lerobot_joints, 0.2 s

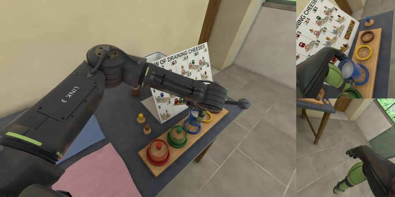R joints -44 40 92 115 87 -99 -26, 157 -569 190, 0 0 -100, 100 0 0, 96, tips 15 -12 123, 21 106 124, 4 106 125, -13 107 122, -28 104 102. L joints 95 4 -105 90 58 -80 101, 510 -61 116, 0 0 -100, -99 -15 0, 57, tips 15 -9 125, 24 -82 126, 7 -81 126, -9 -41 62, -21 -39 56. Torso joints 404. Base. Head 18 45. Camera 98 22 575, 67 22 -71, 31 -95 0
{"right_j1.pos": -44.4, "right_j2.pos": 40.1, "right_j3.pos": 91.8, "right_j4.pos": 114.7, "right_j5.pos": 87.0, "right_j6.pos": -99.4, "right_j7.pos": -25.6, "right_grip.pos": 100, "right_thumb_x.pos": 14.9, "right_thumb_y.pos": -12.0, "right_thumb_z.pos": 123.1, "right_index_x.pos": 21.1, "right_index_y.pos": 105.6, "right_index_z.pos": 124.2, "right_middle_x.pos": 3.9, "right_middle_y.pos": 106.3, "right_middle_z.pos": 125.3, "right_ring_x.pos": -12.6, "right_ring_y.pos": 106.7, "right_ring_z.pos": 121.6, "right_little_x.pos": -28.2, "right_little_y.pos": 104.4, "right_little_z.pos": 102.2, "left_j1.pos": 95.3, "left_j2.pos": 3.9, "left_j3.pos": -105.3, "left_j4.pos": 89.6, "left_j5.pos": 58.1, "left_j6.pos": -79.7, "left_j7.pos": 101.2, "left_grip.pos": 60, "left_thumb_x.pos": 15.0, "left_thumb_y.pos": -9.2, "left_thumb_z.pos": 124.6, "left_index_x.pos": 23.6, "left_index_y.pos": -81.6, "left_index_z.pos": 125.8, "left_middle_x.pos": 7.0, "left_middle_y.pos": -81.5, "left_middle_z.pos": 125.8, "left_ring_x.pos": -9.5, "left_ring_y.pos": -40.6, "left_ring_z.pos": 61.7, "left_little_x.pos": -21.1, "left_little_y.pos": -39.5, "left_little_z.pos": 55.9, "t1.pos": 403.6, "forward.pos": 0.0, "left.pos": 0.0, "turn_left.pos": 0.0, "pan.pos": 18.0, "tilt.pos": 44.9}

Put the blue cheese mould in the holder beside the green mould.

{"right_j1.pos": -44.4, "right_j2.pos": 40.0, "right_j3.pos": 91.8, "right_j4.pos": 114.6, "right_j5.pos": 87.0, "right_j6.pos": -99.4, "right_j7.pos": -25.7, "right_grip.pos": 100, "right_thumb_x.pos": 14.9, "right_thumb_y.pos": -12.0, "right_thumb_z.pos": 123.1, "right_index_x.pos": 21.1, "right_index_y.pos": 105.6, "right_index_z.pos": 124.3, "right_middle_x.pos": 3.9, "right_middle_y.pos": 106.3, "right_middle_z.pos": 125.3, "right_ring_x.pos": -12.6, "right_ring_y.pos": 106.7, "right_ring_z.pos": 121.6, "right_little_x.pos": -28.2, "right_little_y.pos": 104.3, "right_little_z.pos": 102.2, "left_j1.pos": 94.3, "left_j2.pos": 3.2, "left_j3.pos": -107.3, "left_j4.pos": 88.9, "left_j5.pos": 56.9, "left_j6.pos": -78.1, "left_j7.pos": 102.8, "left_grip.pos": 44, "left_thumb_x.pos": 15.0, "left_thumb_y.pos": -12.3, "left_thumb_z.pos": 124.5, "left_index_x.pos": 23.3, "left_index_y.pos": -79.6, "left_index_z.pos": 125.7, "left_middle_x.pos": 7.1, "left_middle_y.pos": -79.4, "left_middle_z.pos": 125.5, "left_ring_x.pos": -9.5, "left_ring_y.pos": -40.6, "left_ring_z.pos": 61.7, "left_little_x.pos": -20.6, "left_little_y.pos": -39.5, "left_little_z.pos": 56.2, "t1.pos": 404.0, "forward.pos": -0.1, "left.pos": 0.1, "turn_left.pos": 0.0, "pan.pos": 18.0, "tilt.pos": 44.9}
